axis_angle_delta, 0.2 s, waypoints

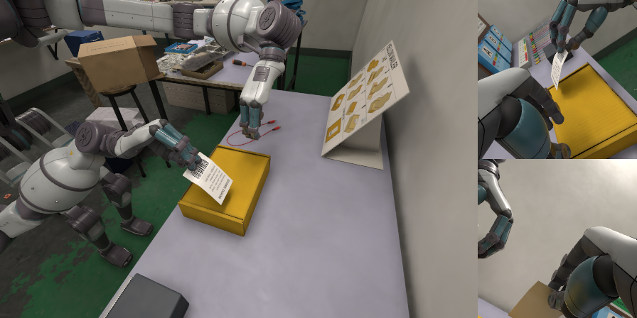R 719 -23 192, 86 -2 -51, 51 0 86, 0, tips 22 48 152, 30 64 154, 6 65 154. L 807 166 176, 0 -2 -100, 0 100 -2, 32, tips 21 -32 153, 30 -84 155, 6 -84 155. Base. Camera 961 -302 533, -29 66 -70, 93 36 -5

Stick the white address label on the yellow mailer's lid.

right position: 2.7 7.4 -1.1; rotation: -0.70 0.61 0.38 0.7; thumb: 0.1 0.8 -0.2; index: 0.0 -0.6 -0.3; middle: 0.0 -0.4 -0.2
left position: 0.0 0.0 0.0; gripper: 3.1; thumb: 0.0 0.0 0.0; index: 0.0 0.0 0.0; middle: 0.0 0.1 0.0
base: -0.1 -0.1 0.0
